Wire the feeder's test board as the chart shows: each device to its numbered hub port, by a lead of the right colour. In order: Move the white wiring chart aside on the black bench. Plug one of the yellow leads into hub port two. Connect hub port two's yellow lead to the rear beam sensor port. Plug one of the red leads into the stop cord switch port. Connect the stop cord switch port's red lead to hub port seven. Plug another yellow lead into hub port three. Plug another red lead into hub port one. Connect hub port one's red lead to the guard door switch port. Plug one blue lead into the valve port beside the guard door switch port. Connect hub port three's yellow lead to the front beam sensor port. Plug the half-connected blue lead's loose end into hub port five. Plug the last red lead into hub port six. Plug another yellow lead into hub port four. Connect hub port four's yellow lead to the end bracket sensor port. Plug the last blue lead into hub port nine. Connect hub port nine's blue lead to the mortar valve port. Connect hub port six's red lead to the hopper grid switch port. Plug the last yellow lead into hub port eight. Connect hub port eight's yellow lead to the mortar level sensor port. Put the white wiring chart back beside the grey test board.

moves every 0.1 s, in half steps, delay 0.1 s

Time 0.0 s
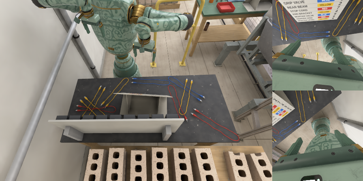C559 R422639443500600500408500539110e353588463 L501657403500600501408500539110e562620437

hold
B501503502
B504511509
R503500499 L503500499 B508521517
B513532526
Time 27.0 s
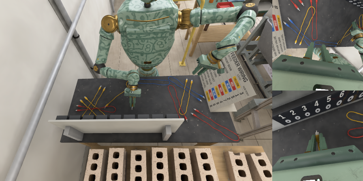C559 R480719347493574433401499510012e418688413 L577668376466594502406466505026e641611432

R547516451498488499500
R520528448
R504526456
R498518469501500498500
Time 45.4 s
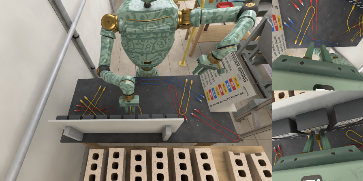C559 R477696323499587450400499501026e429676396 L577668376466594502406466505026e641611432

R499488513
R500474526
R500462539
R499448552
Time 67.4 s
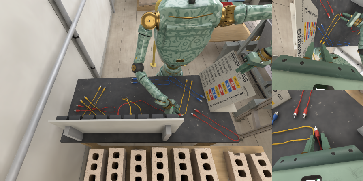C559 R562742339563574478467500406024e488688411 L640668377466594502406466505026e704611433

R512500497
R515500496
R513502495
R510504498
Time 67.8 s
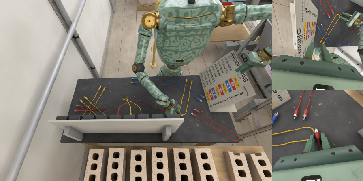C559 R564742339563574478467500406023e490688410 L640668377466594502406466505026e704611433

R504506500
R503508499
R502508501500500500477
hold
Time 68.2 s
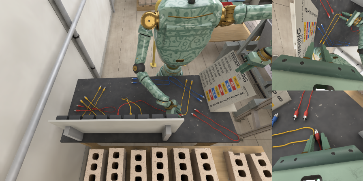C559 R564742338563574478467500406024e491688410 L640668377466594502406466505026e704611433

R502508496
hold
hold
hold
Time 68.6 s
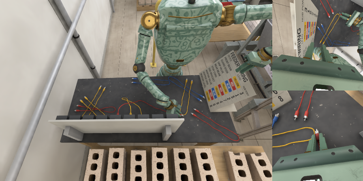C559 R565742339564574479468500405012e491688410 L640668377466594502406466505026e704611433

hold
hold
hold
hold
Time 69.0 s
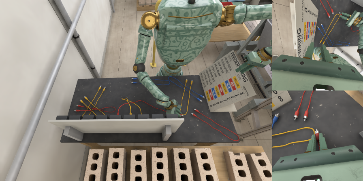C559 R565742339564574479468500405012e491688410 L640668377466594502406466505026e704611433

R501496498
R501484498
R496460498500502500500
R488442503500504500500
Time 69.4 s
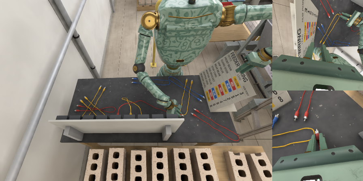C559 R565741338563574478467500406012e490688410 L641668377466594502406466505026e704611433

R466436507498510499500
R443440510499516497500
R419448515499524497500
R404452520499530497500
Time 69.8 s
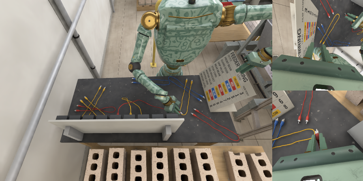C559 R558728339561574473460499408012e481686412 L641668377466594502406466505026e704611433

R398452519499532497500
R396454518499532497500
R394454517499532497500e429472558
R396454518499532497500
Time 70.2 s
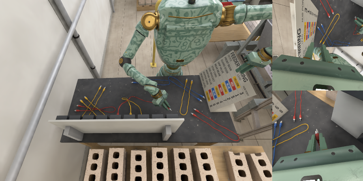C559 R540720342556573460443499418012e463681423 L640668377466594502406466505026e704611433

R395454516499530497500
R394456513497526497500
R391458509497524497500
R391458509497524497500
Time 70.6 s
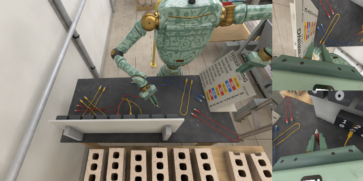C559 R516709346546571447424500434012e449672435 L640668377466594502406466505026e704611433

R394458508497522497500
R392458508496522498500
R392458508494524498500
R394460508494524498500
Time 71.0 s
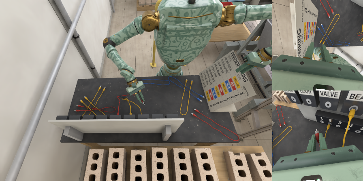C559 R493700348538569438414500448012e438656445 L640668377466594502406466505026e704611433

R395466507496522498500
R399478502498522499500
R402504495502524501500
R405532487504526502500
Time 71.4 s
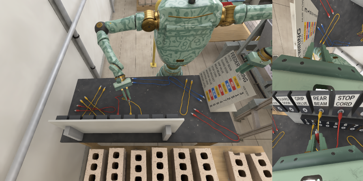C559 R470694349527567431407500464012e432630450 L640668377466594502406466505026e704611433

R405554483506528502500
R406566481507528503500
R407572479510530502500
R409574478510528502500
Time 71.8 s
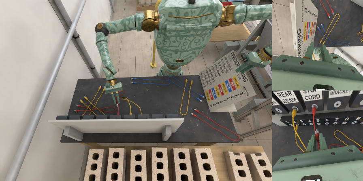C559 R451703346513570430402500481013e432637451 L640668377466594502406466505026e704611433

R425570472508524501500
R443564465506518501500
R468556453504512502500
R487546449502506501500
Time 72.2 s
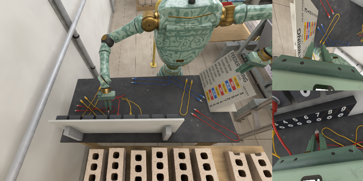C559 R435718340502574433400500498013e438657446 L640668377466594502406466505026e704611433

R499532456
R502520470
R505510485
hold
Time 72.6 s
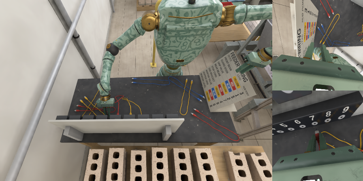C559 R433725331500575433400500501013e444666437 L640668377466594502406466505026e704611433

hold
hold
hold
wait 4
R501500494
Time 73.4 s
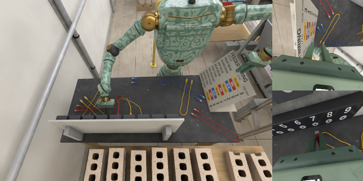C559 R433726330500575433400500500013e445667436 L640668377466594502406466505026e704611433

R502502486502500501500
R502502481
R500500480
R500498480
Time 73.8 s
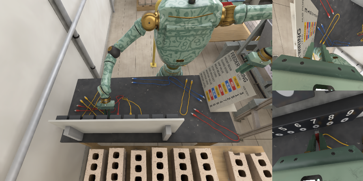C559 R434726328499575434400500500013e447668433 L640668377466594502406466505026e704611433

R501498478
R500498476
R499500471
R500500474
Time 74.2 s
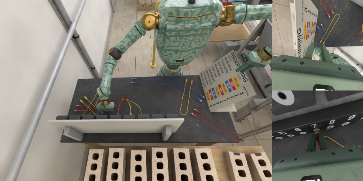C559 R433726324499576435400499500013e449669429 L640668378466594502406466505026e704611433

hold
hold
R499500493
R500500500496502498513
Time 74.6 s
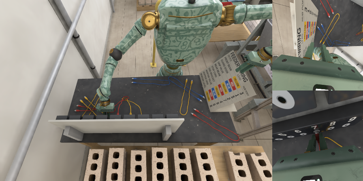C559 R433726323499576435400499500013e450669427 L640668378466594502406466505026e704611433

R500500500
R500500500
hold
R500498504
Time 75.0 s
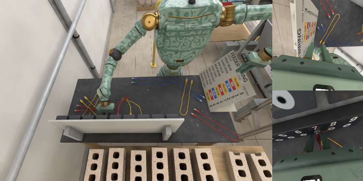C559 R434726323500576435400500501026e449669428 L641668377466594502406466505026e704611433

R500492509
R500484515
R499472532
R500462550
